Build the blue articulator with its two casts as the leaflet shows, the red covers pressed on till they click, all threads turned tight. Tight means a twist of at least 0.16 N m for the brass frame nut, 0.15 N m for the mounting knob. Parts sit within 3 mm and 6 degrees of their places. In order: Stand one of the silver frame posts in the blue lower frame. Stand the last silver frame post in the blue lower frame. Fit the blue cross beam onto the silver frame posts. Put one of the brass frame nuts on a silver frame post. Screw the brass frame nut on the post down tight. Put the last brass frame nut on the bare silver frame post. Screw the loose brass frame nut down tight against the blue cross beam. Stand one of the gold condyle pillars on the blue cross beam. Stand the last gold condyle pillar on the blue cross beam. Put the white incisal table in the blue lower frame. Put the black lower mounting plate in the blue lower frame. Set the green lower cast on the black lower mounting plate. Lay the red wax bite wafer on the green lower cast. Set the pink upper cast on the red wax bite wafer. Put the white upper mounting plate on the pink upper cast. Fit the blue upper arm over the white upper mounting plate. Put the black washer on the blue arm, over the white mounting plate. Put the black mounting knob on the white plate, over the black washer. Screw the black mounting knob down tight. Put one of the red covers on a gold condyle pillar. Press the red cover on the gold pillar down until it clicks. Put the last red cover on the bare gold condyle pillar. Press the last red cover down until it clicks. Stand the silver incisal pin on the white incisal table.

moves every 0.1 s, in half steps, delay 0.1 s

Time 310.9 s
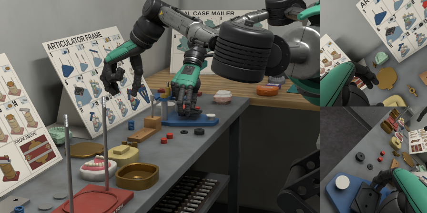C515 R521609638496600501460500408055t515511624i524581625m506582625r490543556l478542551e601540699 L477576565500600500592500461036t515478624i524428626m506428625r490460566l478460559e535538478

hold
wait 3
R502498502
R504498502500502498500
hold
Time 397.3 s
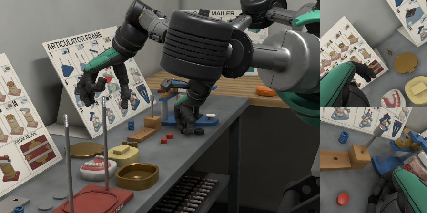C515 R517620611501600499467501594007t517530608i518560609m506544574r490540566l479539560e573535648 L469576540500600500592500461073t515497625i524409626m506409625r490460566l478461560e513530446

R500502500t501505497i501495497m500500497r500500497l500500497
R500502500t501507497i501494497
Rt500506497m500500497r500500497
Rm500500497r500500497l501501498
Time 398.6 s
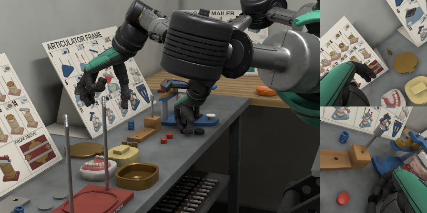C515 R517620611501600499467501594007t518530607i518561608m506544563r490541557l478541551e572535648 L469576540500600500592500461073t515497625i524409626m506409625r490460566l478461560e513530446

R500500500
hold
R500494500r499501499l500501500
R502484500
R502470500
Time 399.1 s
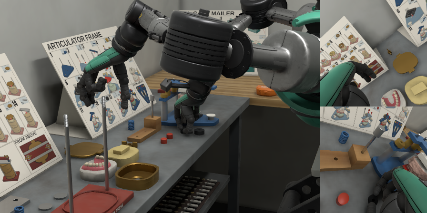C515 R517619611501600499467501594007t518530607i518561608m506545563r490542556l478542551e573534648 L469576540500600500592500461073t515497625i524409626m506409625r490460566l478461560e513530446

R500454500
R501436506500498500500
R505416516500492500500e541460515
R508410529500488500500e560460523
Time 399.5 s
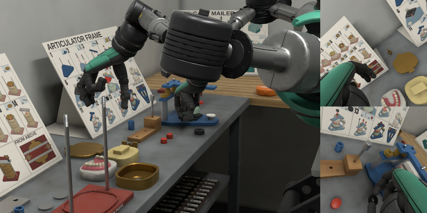C515 R517606613500600499464501593007t518530607i518561608m506545563r490542556l478542551e578529650 L469576540500600500592500461073t515497625i524409626m506409625r490460566l478461560e513530446

R511412539500482500500e572472526
R512422551502478500500e582484529
R517438562502472500500e594498530
R516450570502468500500
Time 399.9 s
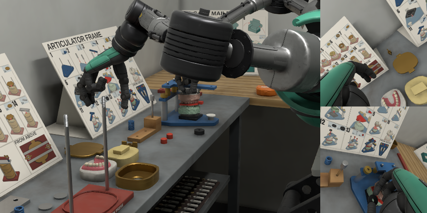C515 R519590623500600499450501587007t518530607i518561608m506545563r490542556l478542551e595525656 L469576540500600500592500461073t515497625i524409626m506409625r490460566l478461560e513530446

R516458572502466500500
R516474568502470500500
R515492555500474500500
R509504537500482500500
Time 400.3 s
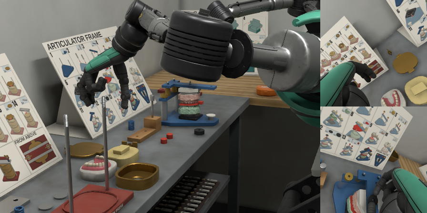C515 R522584637500600500432500574007t518530607i518561608m506545563r490542556l478542551e614531661 L469576540500600500592500461073t515497625i524409626m506409625r490460566l478461560e513530446

R505504516
hold
hold
R500500500
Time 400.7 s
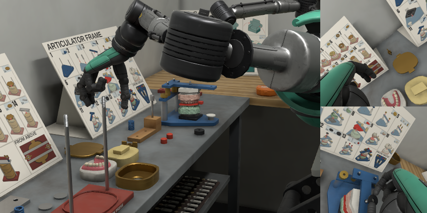C515 R523585639500600500430500571007t518530607i518561608m506545563r490542556l478542551e617533661 L469576540500600500592500461073t515497625i524409626m506409625r490460566l478461560e513530446

hold
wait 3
R498504500496500500500
R498506500494500501500
R498506500492500501500
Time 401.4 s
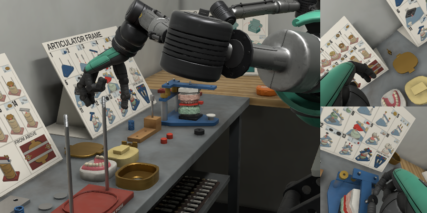C515 R522585639500600498430501571007t518530607i518561608m506545563r490542556l478542551e617533661 L469576540500600500592500461073t515497625i524409626m506409625r490460566l478461560e513530446

R498506500
R498508500
R500510500
R500508500
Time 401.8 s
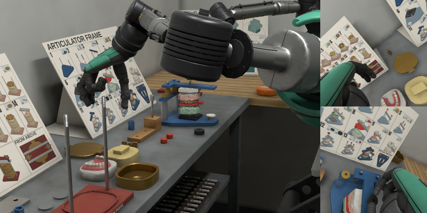C515 R522587638499600495430503571007t518530607i518561608m506545563r490542556l478542551e617534661 L469576540500600500592500461073t515497625i524409626m506409625r490460566l478461560e513530446

R500508500
R500506500
R500506500
R500508500
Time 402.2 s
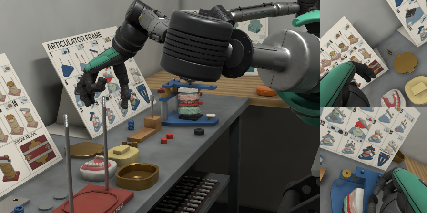C515 R522589639499600495430503571007t518530607i518561608m506545563r490542556l478542551e617535661 L469576540500600500592500461073t515497625i524409626m506409625r490460566l478461560e513530446

R500510500
R502508500
R502504500
Rt499505497r500501500
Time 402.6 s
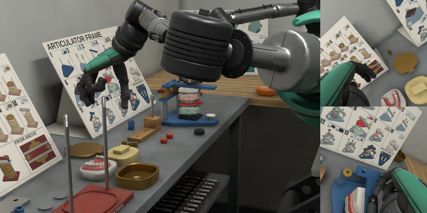C515 R522590639499600495430503571007t518531607i518561608m506545563r490542556l478542551e617535661 L469576540500600500592500461073t515497625i524409626m506409625r490460566l478461560e513530446

R500504500
hold
R500500500
hold
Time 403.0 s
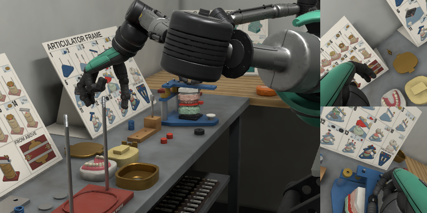C515 R522590638499600495430503571007t518531607i518561608m506545563r490543556l478542551e617535661 L469576540500600500592500461073t515497625i524409626m506409625r490460566l478461560e513530446

hold
hold
hold
hold
Rt499504497 L492500479
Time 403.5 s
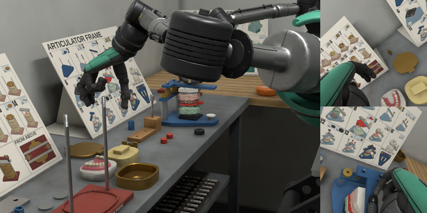C515 R522590638499600495430503571007t517531607i518561608m506545563r490543556l478542551e617535661 L469576540500600500592500461073t515497625i524409626m506409625r490460566l478461560e513530446

R502500500t500502499i501497499 L481500458
Rt500499500i500501500 L471500433
L467500421
Rt500498500i499502500 L468498425
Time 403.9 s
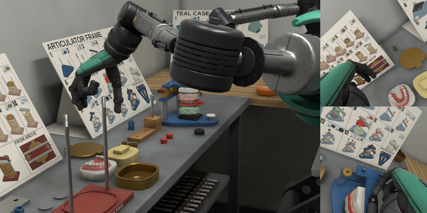C515 R522590639499600495430503571008t517530607i518562608m506545563r490543556l478542551e617535661 L464576528500600500592500461073t515497625i524409626m506409625r490460566l478461560e519534438

R498496498t500495501i499506500m500499503r500499502l500499501 L475498442
R491488487500498500500t499494500i499507500m500499507r500498504l501498505 L487500467
R478482472500494500500t500496500m500499509r500499503l500499503
R458484446500488500500t500498499i500503499r500499506l501497504
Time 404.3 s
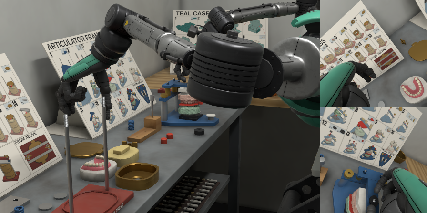C515 R520588636499600495429503570017t517524607i517569608m506543569r490541560l478540555e614533661 L461576520500600500592500461073t515497625i524409626m506409625r490460566l478461560e522536434

R442492423502484500500m500500505l501498503
R435502410502482500500r500499505l501499504e404460478 L498500500
R433508408502482500500r500500502
R435514408502482500500r500500502
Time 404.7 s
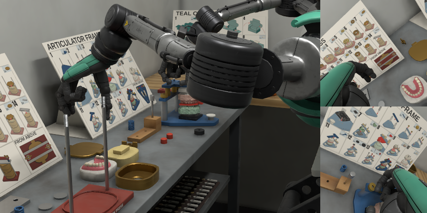C515 R508588619500600497421502561018t517524606i517570608m506543574r490540565l479539559e595526657 L460576520500600500592500461073t515497625i524409626m506409625r490460566l478461560e522537434

R435520410502482502500l500500501
R437532414502482502500e406498454
R439542417502484502500e412502454
R441546417502484502500e416510447
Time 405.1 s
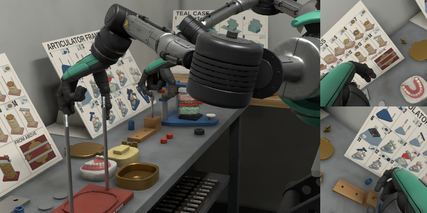C515 R495594601501600499414501551018t517524606i517570608m506543574r490540566l478539559e575525647 L460576520500600500592500461073t515497625i524409626m506409625r490460566l478461560e522536434

R442546421502484502500
R451540434502486502500
R462530449502490502500
R480516472500494502500 L502498500
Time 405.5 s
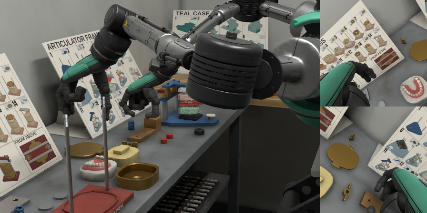C515 R484603586500600500409500542018t517524606i517570608m506543574r490540566l478539559e562529637 L460576520500600500592500461073t515497625i524409626m506409625r490460566l478461560e522537434

hold
hold
hold
R500500500
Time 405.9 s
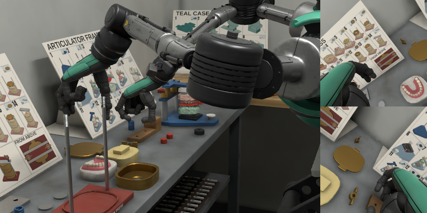C515 R484604585500600500409500541018t517524606i517570608m506543574r490540566l478539559e561530636 L461576520500600500592500461073t515497625i524409626m506409625r490460566l478461560e522537434

B496495500
B490488500
B482479500
B475471500
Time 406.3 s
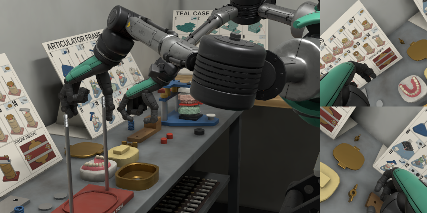C515 R488604587500600500409500541018t517524606i517570608m506543574r490540566l478539559e566530639 L465577522500600500592500461073t515497625i524409626m506409625r490460566l478461560e528537436

B470464500
B467461500
B465459499
B465459499
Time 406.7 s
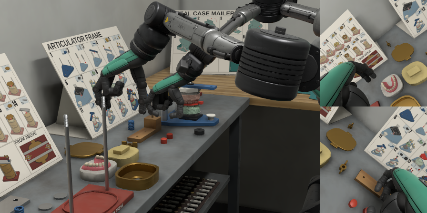C515 R507604597500600500409500541018t517524606i517570608m506543574r490540566l478539559e585530649 L484576532500600500592500461073t515497625i524409626m506409625r490460566l478461560e546537446

B468461500
B471466500
B476473500
B483481500
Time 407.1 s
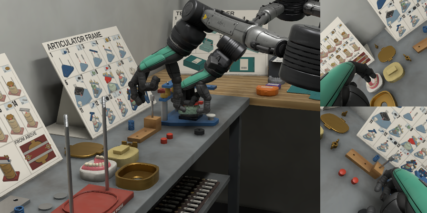C515 R525603606499600499409500541018t517524606i517570608m506543574r490540566l478539559e602530657 L502575541500600500592500461073t515497625i524409626m506409625r490460566l478461560e562537454

B491489500
hold
hold
hold
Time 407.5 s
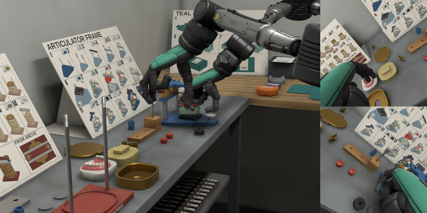C515 R527604608500600500409500541018t517524606i517570608m506543574r490540566l478539559e605530659 L504576542500600500592500461073t515497625i524409626m506409625r490460566l478461560e566537456

hold
hold
hold
hold
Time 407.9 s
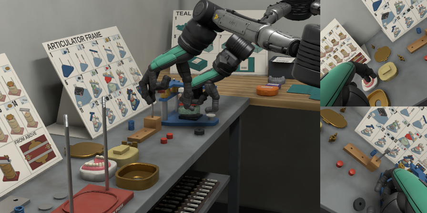C515 R527604608500600500409500541018t517524606i517570608m506543574r490540566l478539559e605530659 L504576542500600500592500461073t515497625i524409626m506409625r490460566l478461560e566537456

hold
Rt500500502i500501503m500500502
Rt501494510i500509512m499501514
Rt501481517i501523517m498514535
